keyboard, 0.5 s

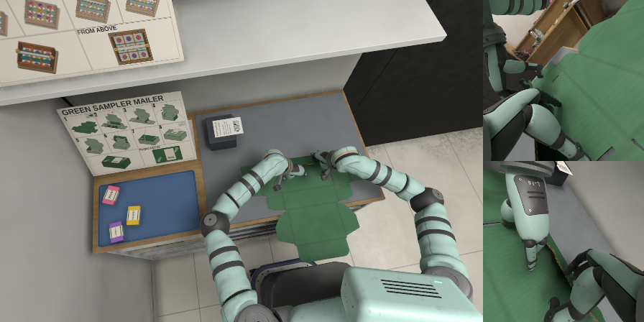R 300 1007 386, 9 98 -19, -41 21 89, 27, tips 13 9 91, 14 61 88, 5 37 63. L 208 1042 356, 1 100 1, -98 1 -17, 61, tips 12 10 103, 12 -89 104, 5 -37 62. Base. Camera 1060, 0 93 38, 100 0 0

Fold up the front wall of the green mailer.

R> d1 f1 s4 i1 z12 index -2 10 0 L> s1 x15 thumb 1 0 -1
